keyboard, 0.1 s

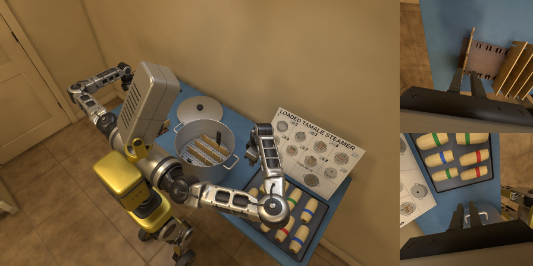R 217 860 545, -1 100 1, -66 0 -75, 14. L -436 980 1108, 0 100 0, 62 0 -78, 20. Base. Camera 1109, -1 77 64, 100 2 0

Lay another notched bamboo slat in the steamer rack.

R> d6 r1 s4 L> f8
